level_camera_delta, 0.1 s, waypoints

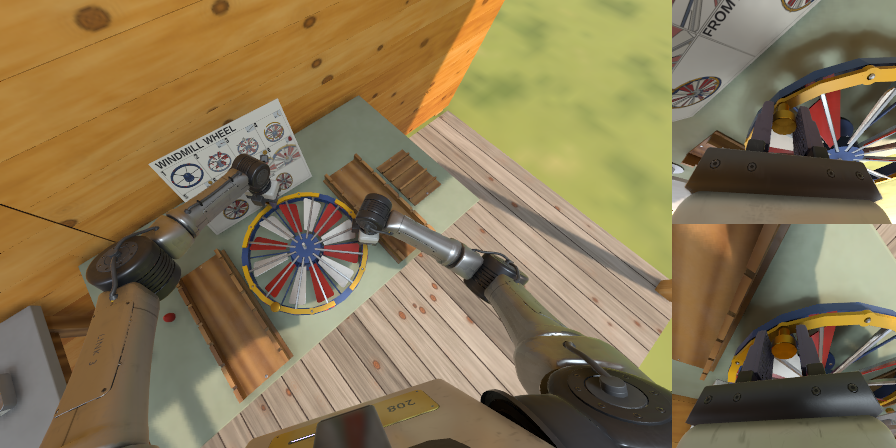R 93 694 233, 0 100 0, -9 0 -100, 31. L -223 695 353, 1 100 0, 98 -1 -19, 27. Base. Head -15 69. Camera 801, 0 93 36, 100 0 0

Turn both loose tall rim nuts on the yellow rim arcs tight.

R500500501500499500506 L500500500500500500510 B500500500 E502498
